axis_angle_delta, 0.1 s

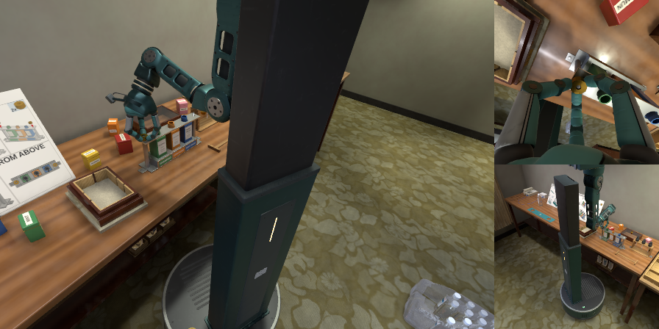R 312 172 136, 0 1 -100, 35 -94 0, 18, tips 0 -16 149, 19 11 152, -12 7 151. Base. Camera -463 367 634, 61 -51 -61, -57 -82 12

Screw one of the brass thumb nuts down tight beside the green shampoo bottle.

position: 0.2 -0.1 0.1; rotation: 0.00 0.00 -1.00 5.0; gripper: 3.0; thumb: 0.0 2.8 -1.9; index: -4.4 -2.4 -4.0; middle: 4.0 -2.0 -3.9
base: 0.0 0.0 0.0
